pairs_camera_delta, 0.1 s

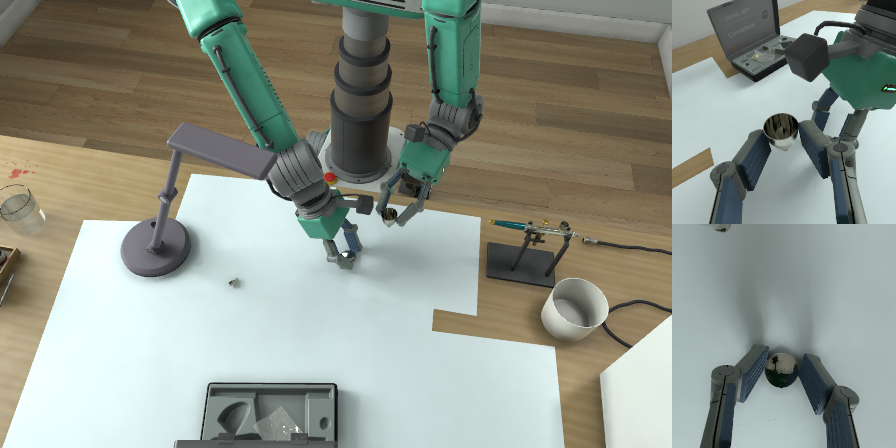R 25 55 972, 42 66 62, -41 75 -52, 30. L 95 -18 910, -53 84 -13, -82 -47 32, 27. Base. Camera 848, 0 -57 -82

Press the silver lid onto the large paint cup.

R: position x=+0 y=+0 z=-1 rotation rx=-0.1 ry=+0.0 rz=+0.0 grip=-4 | L: position x=+0 y=+0 z=+0 grip=-27 | base forward=+0 left=+0 turn_left=+0.0
